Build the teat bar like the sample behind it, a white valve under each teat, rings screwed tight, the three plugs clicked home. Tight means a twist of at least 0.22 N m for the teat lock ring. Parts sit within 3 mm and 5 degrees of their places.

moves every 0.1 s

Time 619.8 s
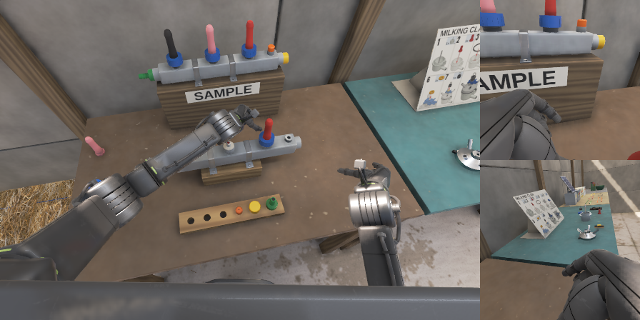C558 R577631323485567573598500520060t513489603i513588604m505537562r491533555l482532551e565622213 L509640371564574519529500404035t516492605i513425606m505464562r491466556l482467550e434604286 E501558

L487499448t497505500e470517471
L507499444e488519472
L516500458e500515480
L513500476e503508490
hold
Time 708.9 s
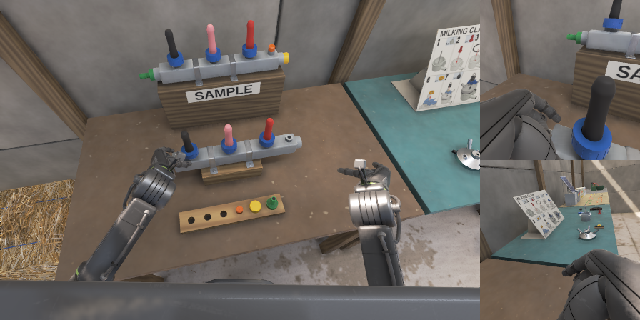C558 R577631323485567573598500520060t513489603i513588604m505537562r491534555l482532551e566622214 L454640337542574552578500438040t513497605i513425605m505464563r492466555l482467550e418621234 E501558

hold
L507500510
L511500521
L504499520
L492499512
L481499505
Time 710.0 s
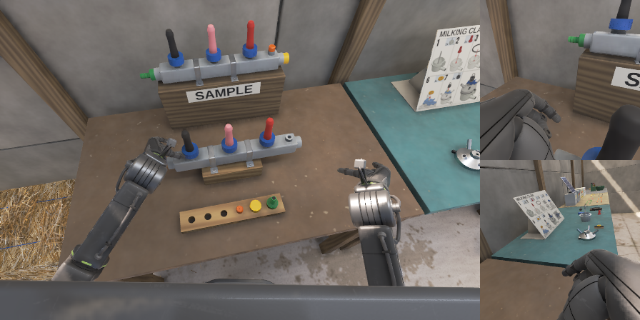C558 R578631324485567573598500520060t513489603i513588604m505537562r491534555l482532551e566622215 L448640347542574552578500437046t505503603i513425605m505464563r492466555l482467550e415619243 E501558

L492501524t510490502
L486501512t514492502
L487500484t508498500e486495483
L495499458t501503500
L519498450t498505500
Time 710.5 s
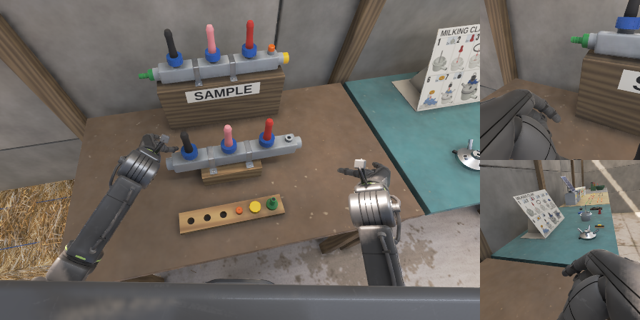C558 R577631323485567573598500520060t513489603i513588604m505537562r491534555l482532551e566622213 L443641346542574552578500438036t516493605i513425605m505464563r492466555l482467550e412618240 E501558

L539499460t497504500
L544500487
L534500510
L513499516e510503518
L494500511
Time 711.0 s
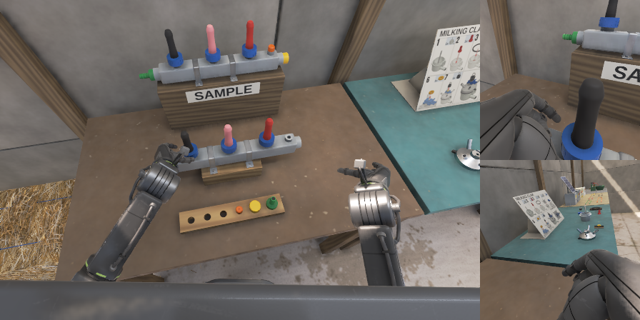C558 R577631323485567573598500520060t513489603i513588604m505537562r491534555l482532551e565622213 L456641342541574553579500438040t513497605i513425605m505464563r492466555l482467550e421622238 E501558

L481500505
L476499504
L477499510
L481499518t501494501
L490500525t502492501
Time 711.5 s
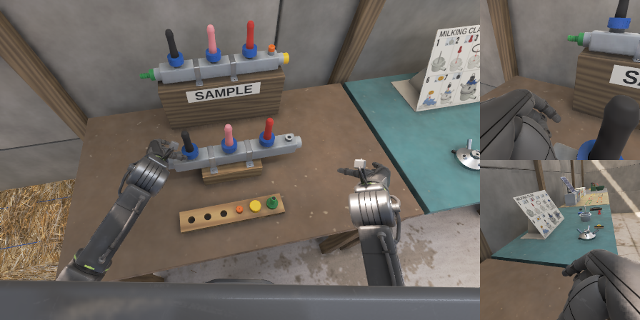C558 R577631324485567573598500520060t513489603i513588604m505537562r491534555l482532551e566622214 L449640345542574552578500438046t508503604i513425605m505464563r492466555l482467550e416620241 E501558

L496501528t505490501
L491501524t510487502
L485501513t516488502e492495507
L487500485t513494501e486496484
L495499458t502502500e487497464
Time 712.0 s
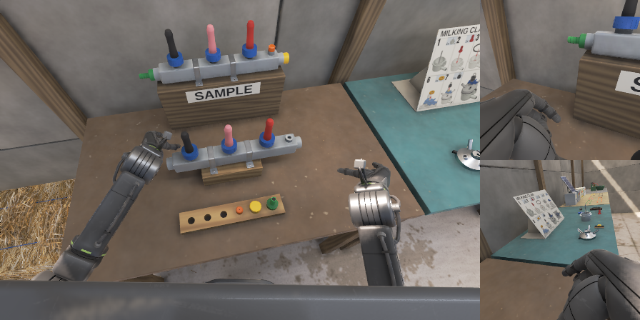C558 R577631323485567572598500520060t513489603i513588604m505537562r491534555l482532551e566622213 L444641350542574552578500438035t516491605i513425605m505464563r492466555l482467550e414618243 E501558

L518499450t497505500e503504462
L539499460
L544500487t497503500
L535500511
L514500517
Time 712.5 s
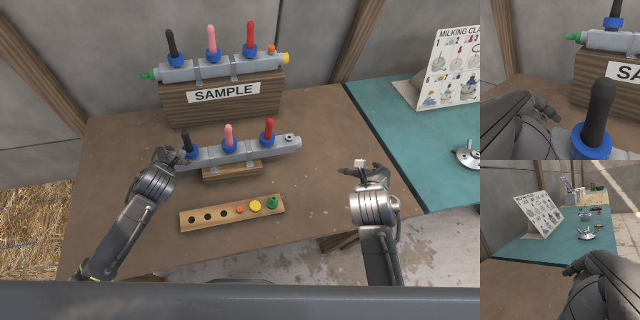C558 R577631324485567573598500520060t513489603i513588604m505537562r491534555l482532551e566622214 L455641340541574553579500438040t513497605i513425605m505464563r492466555l482467550e420621237 E501558

L495499510
L481499504
L475498504
L476499510e483493508
L481500518t502495500
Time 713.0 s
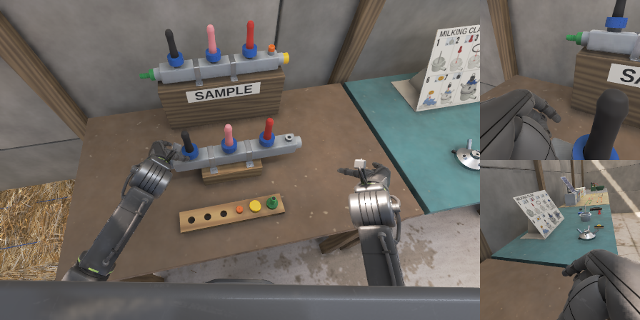C558 R577631324485567573598500520060t513489603i513588604m505537562r491534555l482532551e566622214 L450641344542574552578500438045t510502604i513425605m505464563r492466555l482467550e417620239 E501558

L490500524t503493500
L495500526t506490501
L491500514500497500500t511488502
L485502498500493500500t517486502
L491502479501491500500t520484502
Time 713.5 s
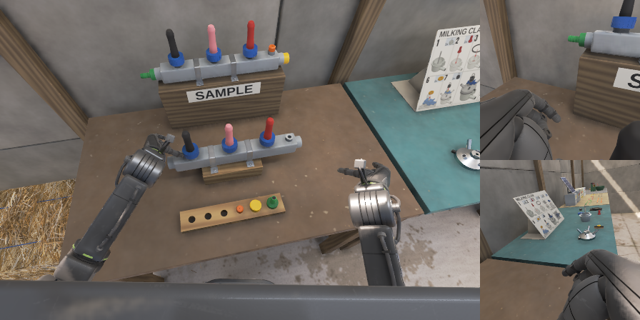C558 R577631324485567573598500520060t513489603i513588604m505537562r491534555l482532551e566622214 L445640349541575552579500438043t507500604i513425605m505464563r492466555l482467550e416619244 E501558

L505501463500491500500e510506466
L526499461501492500500t500502500e523510471
L540498470501492500500t495506500e536512483
L542499491500492500500t494507500e542513502
L535499508500492500500
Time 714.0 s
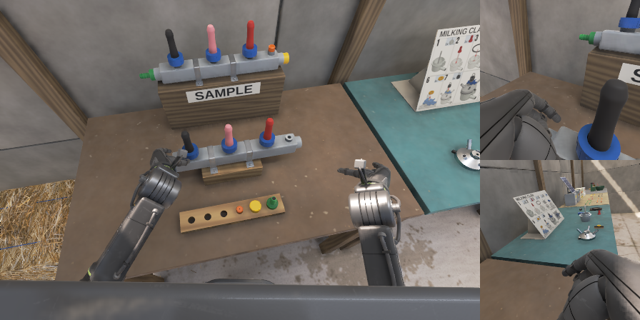C558 R577631324485567573598500520060t513489603i513588604m505537562r491534555l482532551e566622214 L454641338535574557586500448038t514495604i513425605m505464563r492466555l482467550e425623235 E501558

L522499513
hold
hold
L500499499500500500500
hold
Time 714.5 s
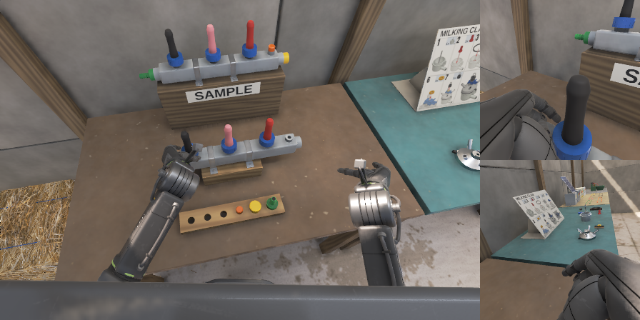C558 R577631323485567573598500520060t513489603i513588604m505537562r491534555l482532551e566622213 L459641341532574559588500452040t513497604i513425605m505464563r492466555l482467550e432625238 E501558

hold
L501500502t500494500i500505500
L502500503
L502500503t500494500i500505500
L501500502t500496500i500505500
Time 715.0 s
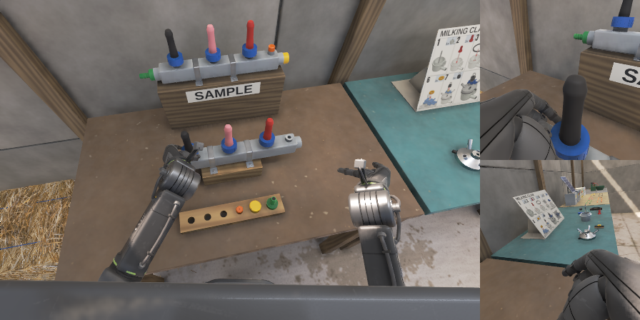C558 R577631323485567573598500520060t513489603i513588604m505537562r491534555l482532551e566622214 L460641342532575559588500452033t513492604i513429605m505464563r492466555l482467550e433625239 E501558

L501500501t500496500i500505500
Lt500496500i500501500
L501500500t500496500i500499500
Lt500500501i500501500
L500501500t501487498i501516498m500500499r500500499l500500499
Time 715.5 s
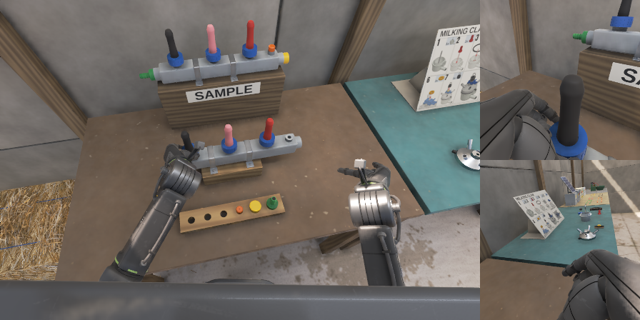C558 R577631323485567573598500520060t513489603i513588604m505537562r491534555l482532551e566622214 L460641343532574559588500452029t512488605i512430605m505464563r492466555l482467550e433625239 E501558

Lt502474494i503530493m500500497r500500497l500500498
L499502499500503500500t504464488i505537488
L499503499500506500500m500500497l501500498
L499504500499512501500t503463486i506537487m500500497r500500498l501500498
L499504500499517501500r500500498
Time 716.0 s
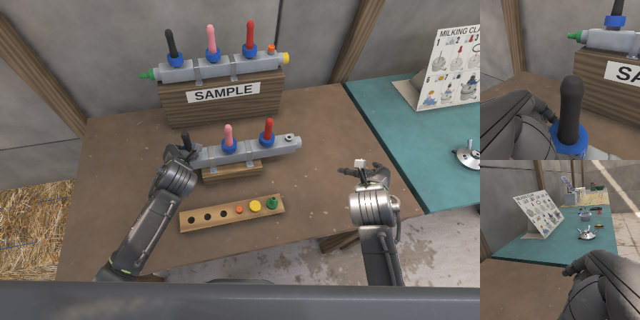C558 R577631324485567573598500520060t513489603i513588604m505537562r491534555l482532551e566622214 L460642343536575556584501445025t514486604i512433605m505464558r492466552l483467547e430624239 E501558

L498504501498522501500m500500497r500500498l500500498
L498503502498524501500e458486507
L499503502498524501500t501465487m500500497r500500498l500500498
L499503502498524501500
L500503502498524501500
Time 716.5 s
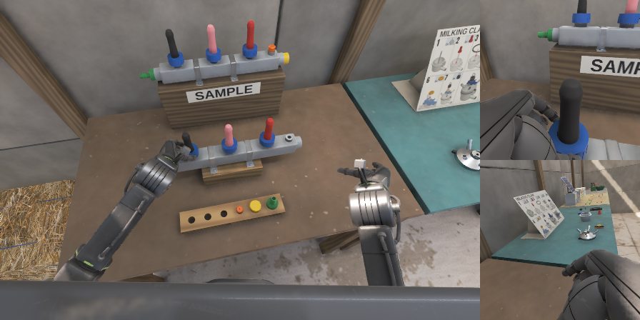C558 R577631324485567573598500520060t513489603i513588604m505537562r491534555l482532551e566622214 L460642343550576541562501422025t514485604i513433605m505463554r492466549l482467545e415619242 E501558

L500503502498525501500m500499498r499499498l500499499
L500504502498525501500
L501504502499525502500e463472520
L501504501499524502500
L501504501499524502500r500499499l500499499
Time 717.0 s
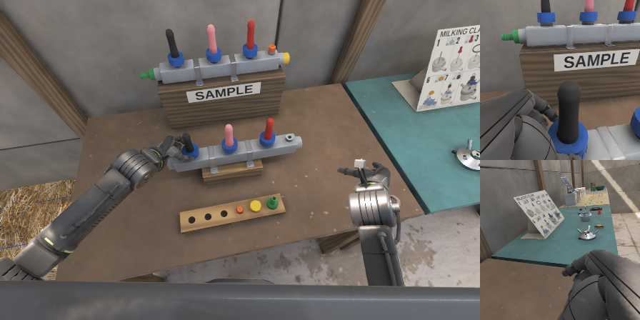C558 R578631324485567573598500520060t513489603i513588604m505537562r491534555l482532551e566622214 L460642343559578521533501405025t514485604i513432605m505462553r491465548l482466544e400609249 E501558

L502504501498524502500
L502504501499524502500
L502504501499524502500
L502504500499524502500
L501503500499520502500
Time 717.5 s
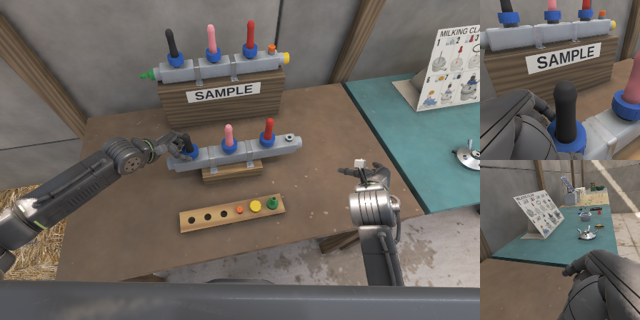C558 R577631323485567573598500520060t513489603i513588604m505537562r491534555l482532551e566622214 L460642343560580501501500400025t518485604i512432605m505462553r491464547l482465543e391597258 E501558

L500502499499515501500t497465487r500499500
L500502499500511501500
L501502498500510501500t494465487i506539486
L501502498499509501500
L500502498499509501500
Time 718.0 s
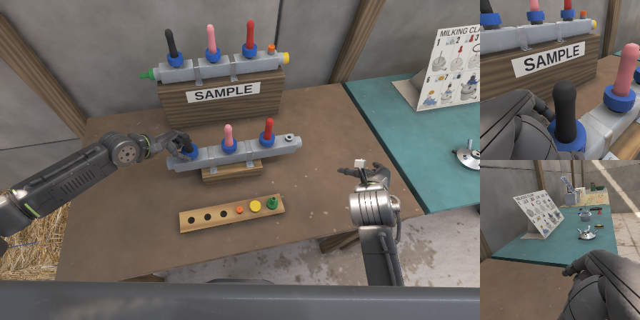C558 R577631323485567573598500520060t513489603i513588604m505537562r491534555l482532551e566622213 L459642343559580493487501401025t519485604i511432605m505462553r492464547l482465543e389592263 E501558

L500502498499510501500t492465487e500493510
L500502498499510501500
L500499499500498500500e500502498
Lt490465487
hold
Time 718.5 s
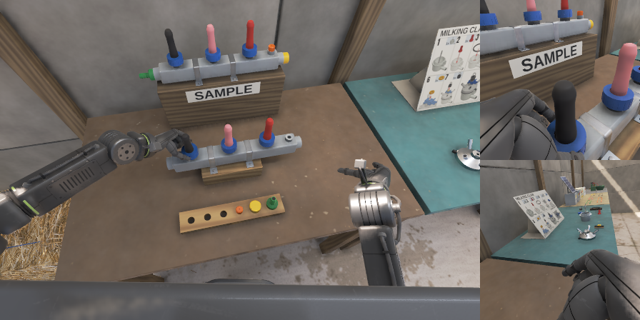C558 R577631323485567573598500520060t513489603i513588604m505537562r491534555l482532551e566622213 L459642344559580492486501401025t518485604i511433605m505462553r492464547l482465543e389591264 E501558

hold
hold
L499498499t494481495i504521496
L499496499t500499500i500500501
L499495498t500501500i500499500
L500494498t500501500i500499500
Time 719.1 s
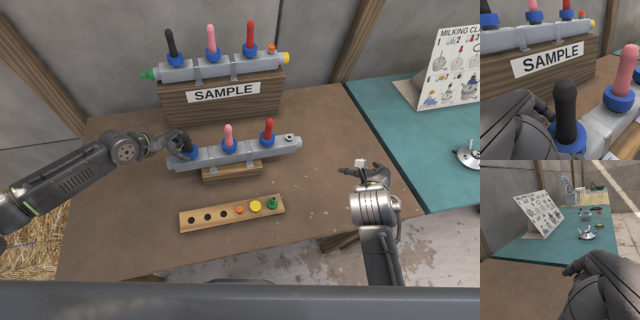C558 R577631323485567573598500520060t513489603i513588604m505537562r491534555l482532551e566622213 L459642343559580492486500401028t517487605i511431605m505462553r492464547l482465543e389591263 E501558

Lt500501500i500499500
L501497499t500502500i500498500
Lt498510500i501492500m500501504r500502502l500501503
Lt497510500i502491500m500501506r500501503
Lt497507500i502494500m500501506r500502506l500501505
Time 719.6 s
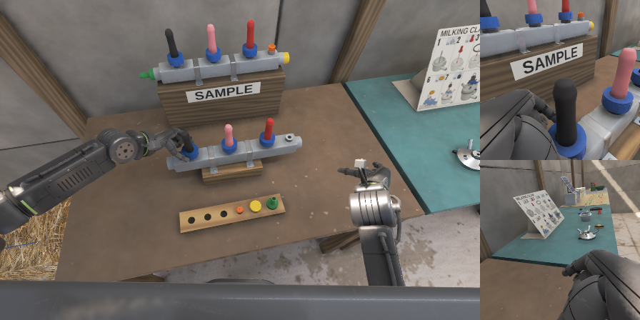C558 R577631323485567573598500520060t513489603i513588604m505537562r491534555l482532551e566622213 L459641343559580492486500401039t516495605i511423605m505464556r492465549l482466545e389591263 E501558

Lt497502500i501500500m500500505r500500504
Li500503500m500500504r500500502
Li500503500r500500502l500500501
L498496499t499502500i501500500l500500501
L493489500i500499500
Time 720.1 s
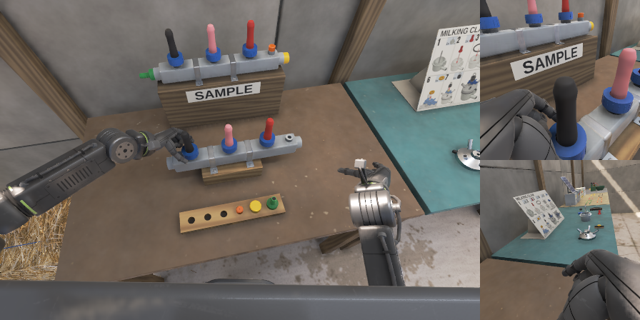C558 R577631323485567573598500520060t513489603i513588604m505537562r491534555l482532551e566622213 L459640343559580492485500401042t513498605i513423605m505464562r492466554l481466549e388591263 E501558

L485484495t500501500r500501502l501501501
L477481486l501501501
L476484472500500499500r500500501
L483489456
L502496448500500498500
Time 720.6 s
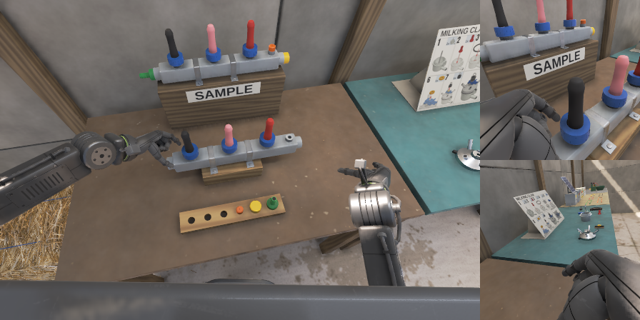C558 R578631323485567573598500520060t513489603i513588604m505537562r491534555l482532551e566622213 L451634334559580492486501401043t513499605i512423605m505464562r492466555l482467550e381583256 E501558

L525502450499500498500
L546506458499500498500
L559508468499500498500
L565508477500500497500
L567508483
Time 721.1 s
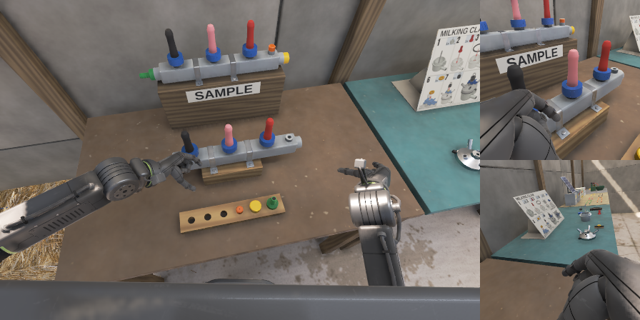C558 R577631323485567573598500520060t513489603i513588604m505537562r491534555l482532551e566622214 L471637320562578491486500401043t513499605i512423605m505464562r492466555l482467550e384591250 E501558

L567509486500499498500
L568510488500499498500
L568513490500499498500
L568515491500500498500
L565518492500500498500
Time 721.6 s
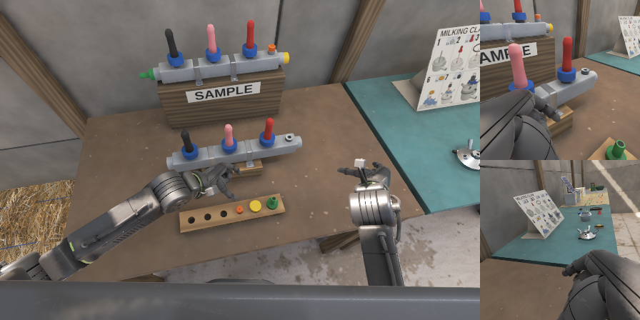C558 R577631323485567573598500520060t513489603i513588604m505537562r491534555l482532551e566622214 L499643316564576491486500401043t513499605i512423605m505464562r492466555l482467550e404611251 E501558

L560523492
L550525493500500499500e545520499
L537524494
L523519495
L511512497
